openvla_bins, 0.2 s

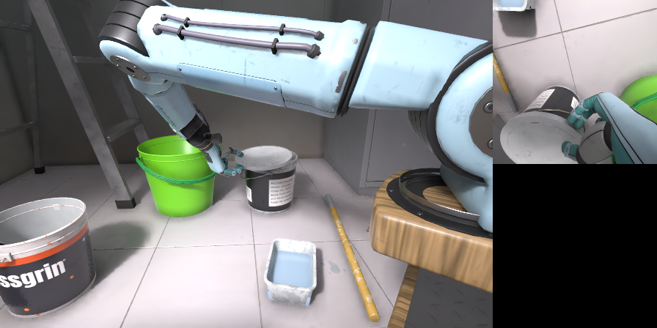R -25 -8 926, 73 -2 68, -15 97 19, 28, tips 15 25 124, 24 68 125, 6 68 126, -10 41 66, -21 39 59. Camera 517, -2 -94 -34

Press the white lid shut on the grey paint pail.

135 124 134 127 127 130 74 128 128 128 128 128 128 128 128 128 128 128 128 128 128 128
